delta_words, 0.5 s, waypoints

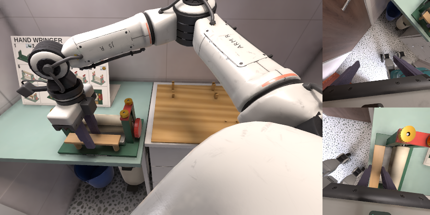R -215 380 274, 0 100 0, 5 0 100, 35. L -388 157 -116, 0 100 0, 67 0 74, 128. Base. Head -48 42. Camera 1334, 0 67 74, 100 0 0

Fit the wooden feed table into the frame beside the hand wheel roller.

R down 6 open 11
